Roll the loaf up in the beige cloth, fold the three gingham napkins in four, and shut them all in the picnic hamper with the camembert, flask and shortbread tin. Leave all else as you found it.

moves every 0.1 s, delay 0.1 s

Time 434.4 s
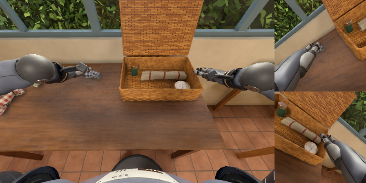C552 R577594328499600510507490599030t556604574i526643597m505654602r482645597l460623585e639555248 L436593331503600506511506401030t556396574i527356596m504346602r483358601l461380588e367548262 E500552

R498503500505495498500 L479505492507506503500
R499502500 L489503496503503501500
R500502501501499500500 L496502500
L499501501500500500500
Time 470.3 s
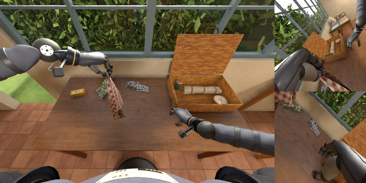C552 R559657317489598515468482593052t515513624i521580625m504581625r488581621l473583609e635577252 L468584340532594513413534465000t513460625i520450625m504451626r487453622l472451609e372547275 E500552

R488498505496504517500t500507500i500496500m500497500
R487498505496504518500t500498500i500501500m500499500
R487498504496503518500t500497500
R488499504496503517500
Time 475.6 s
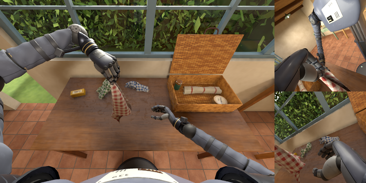C552 R527651325407533513514500599040t515519625i521574625m504575625r488575621l472577609e616611236 L473584329527594480425534557000t513460625i520450625m504451626r487453622l472451609e392553299 E500552

R499499499 L502500497500508500500
L501500498500506500500
R499499499500500499500 L501500498500504500500
L500500499500502500500
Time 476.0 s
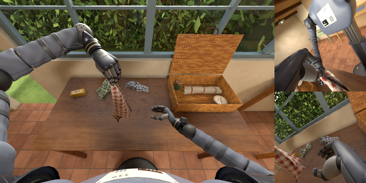C552 R526651325407534514515500599040t515519625i521574625m504575625r488575621l472577609e615611236 L474584328525594476433534566000t513460625i520450625m504451626r487453622l472451609e395553302 E500552

hold
L500500500
hold
hold
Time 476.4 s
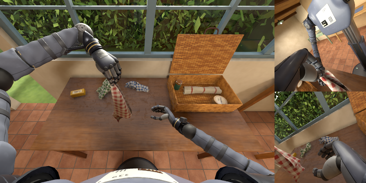C552 R526651325407534514515500599040t515519625i521574625m504575625r488575621l472577609e616611236 L474584328524594476434534567000t513460625i520450625m504451626r487453622l472451609e396553302 E500552

hold
hold
hold
hold
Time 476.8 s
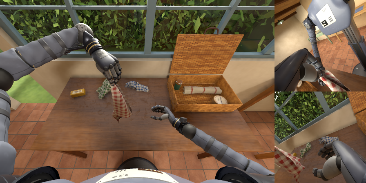C552 R526651325407534514515500599040t515519625i521574625m504575625r488575621l472577609e615611236 L474584328524594476434534567000t513460625i520450625m504451626r487453622l472451609e396553302 E500552

hold
hold
hold
hold
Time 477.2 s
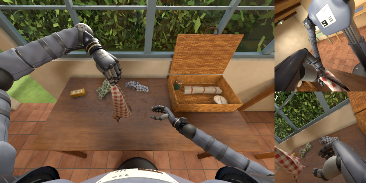C552 R526651325407534514515500599040t515519625i521574625m504575625r488575621l472577609e615611236 L474584328524594476434534567000t513460625i520450625m504451626r487453622l472451609e396553302 E500552

hold
hold
hold
hold
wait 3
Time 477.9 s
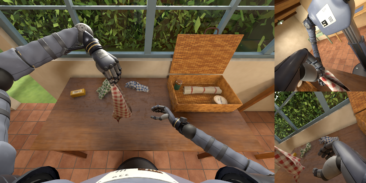C552 R526651325407534514515500599040t515519625i521574625m504575625r488575621l472577609e615611236 L474584328524594476434534567000t513460625i520450625m504451626r487453622l472451609e396553302 E500552

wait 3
Rt500502500r500497500l500496500
R498499500500501500500t500507499i500497500m500499500 L500500499500499500500
R495499499500503500500t500502500m500497500l500498500 L500500498500496500500
R492498499500504500500t500504499m500499500 L499500497500494500500e491496494
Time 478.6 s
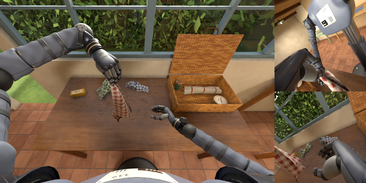C552 R526651325407534514515500599037t515522624i521574625m504574625r488573621l472574609e615611236 L474584328524594476433534566000t513460625i520450625m504451626r487453622l472451609e395553302 E500552

R490497498500505500500t500510498i500495499m500497500 L499499496500493500500
R489496498500505500500t500499500i500499500m500499500 L499499496500492500500
R489497498500505500500i500501500 L500499496500491500500
R489497499500505500500 L500500496500491500500
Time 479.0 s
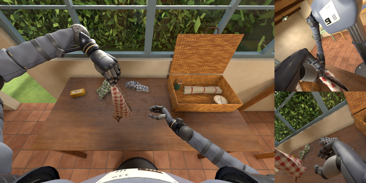C552 R523649324408534520521500598027t515529623i521569625m504572625r488572621l472574609e611615231 L474584327526594478428534560000t513460625i520450625m504451626r487453622l472451609e391552299 E500552

R489497498500505500500 L500500496500492500500
R489497498500506500500 L499499497500492499500
R489497498500506500500 L499499497500492499500
R489497499500505500500 L499500496500491500500
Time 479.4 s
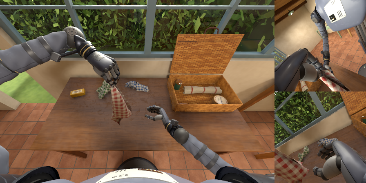C552 R517648324410534528529500596034t515523624i521571625m504571625r488572621l472574609e603620226 L474584325529594482420534549000t513460625i520450625m504451626r487453622l472451609e387552294 E500552

R489497499500505500500 L500500496500491500500
R489497499501505500500 L500500496500492500500
R489497498500506501500 L500500496500492500500
R489497498500506501500 L500499496500491500500
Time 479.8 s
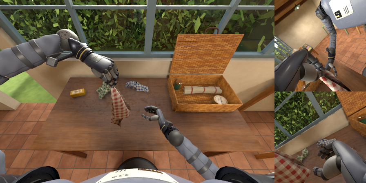C552 R513647324412534534536500593034t515523624i521571625m504571625r488572621l472574609e594624221 L474584324531594486415534540000t513460625i520450625m504451626r487453622l472451609e383552290 E500552

R489497498500505500500 L499499496500491500500
R488496498500505500500 L499500496500492500500e492496489
R489497499500505500500 L500500497500492500500e492495489
R489497499500505500500 L500500497500492500500
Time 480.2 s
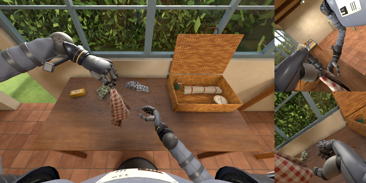C552 R508645323415534541544500590034t515523624i521571625m504571625r488572621l472574609e583628216 L474584322533594490410534527000t513460625i520450625m504451626r487453622l472451609e379552285 E500552

R489497499500506500500 L500500496500492499500
R489497498500506500500 L500499496500491499500
R489497498500505500500 L500499496500492500500
R491498498500504500500 L500500497500493500500
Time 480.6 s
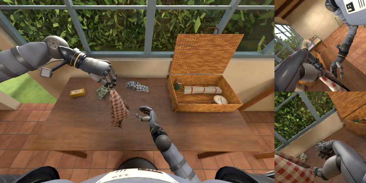C552 R504644323419534548551500586034t515523624i521571625m504571625r488572621l472574609e571629210 L474584321534594494408535516000t513460625i520450625m504451626r487453622l472451609e375551280 E500552

R494499500500503500500 L501500498500495500500
R497499500
hold
hold
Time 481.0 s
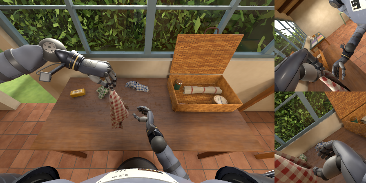C552 R501643323421534552555500584034t515523624i521571625m504571625r488572621l472574609e563629207 L474584320534594497407535509000t513460625i520450625m504451626r487453622l472451609e374550278 E500552

L500500500
R500500500
hold
hold
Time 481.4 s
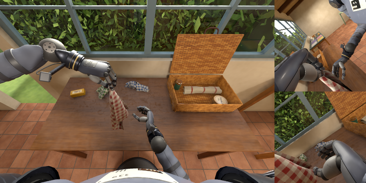C552 R501643323421534552555500584034t515523624i521571625m504571625r488572621l472574609e563629207 L474584320534594497407535509000t513460625i520450625m504451626r487453622l472451609e374550278 E500552

hold
hold
hold
hold
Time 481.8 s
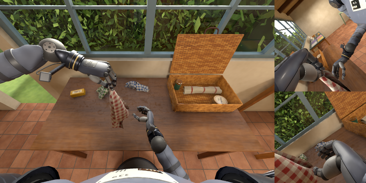C552 R501643323421534552555500584034t515523624i521571625m504571625r488572621l472574609e563629207 L474584320534594497407535509000t513460625i520450625m504451626r487453622l472451609e374550278 E500552

hold
hold
hold
hold
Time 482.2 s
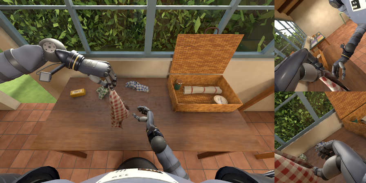C552 R501643323421534552555500584034t515523624i521571625m504571625r488572621l472574609e563629207 L474584320534594497407535509000t513460625i520450625m504451626r487453622l472451609e374550278 E500552

hold
hold
hold
hold
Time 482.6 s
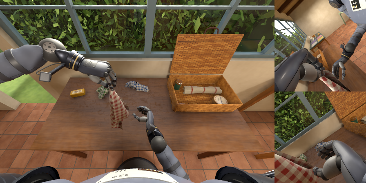C552 R501643323421534552555500584034t515523624i521571625m504571625r488572621l472574609e563629207 L474584320534594497407535509000t513460625i520450625m504451626r487453622l472451609e374550278 E500552

hold
hold
hold
hold
